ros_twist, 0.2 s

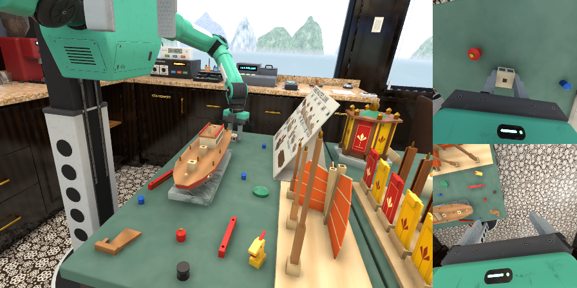R 443 -495 1220, 0 0 -100, 0 -100 0, 110. L 414 323 819, 0 0 -100, 94 -33 0, 35. Base. Camera 586 -742 1200, -22 91 -36, 97 25 4

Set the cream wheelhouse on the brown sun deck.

right_twist: {linear: {x: 0.000, y: 0.000, z: 0.000}, angular: {x: 0.00, y: 0.00, z: 0.00}}
right_gripper: {position: 0.110}
left_twist: {linear: {x: 0.003, y: -0.007, z: 0.078}, angular: {x: 0.00, y: 0.00, z: -0.07}}
left_gripper: {position: 0.000}
cmd_vel: {linear: {x: 0.000, y: 0.000}, angular: {z: 0.00}}
